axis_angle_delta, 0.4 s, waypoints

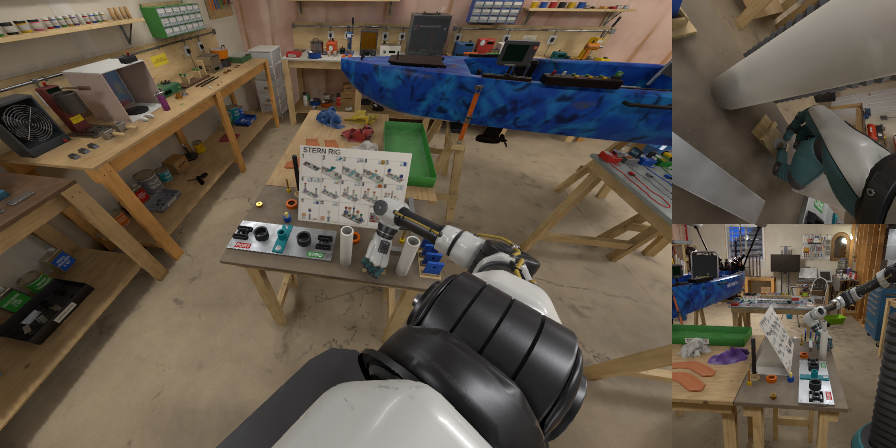R 294 -424 869, 34 21 -91, -69 72 -9, 6, tips 18 31 106, 18 62 107, 7 43 68, -10 40 60, -21 40 54. Base. Head -41 47. Camera 49 -59 1546, 51 -45 -73, -66 -75 0

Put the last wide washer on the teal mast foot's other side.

position: 1.5 -1.3 2.0; rotation: -0.05 0.14 -0.99 7.1; gripper: 0.3; thumb: 0.0 0.1 0.0; index: 0.0 -0.3 0.0; middle: 0.0 0.1 -0.1; ring: 0.0 0.2 -0.2; little: 0.0 0.1 -0.2
base: 0.1 0.0 0.0
head: 0.2 0.0
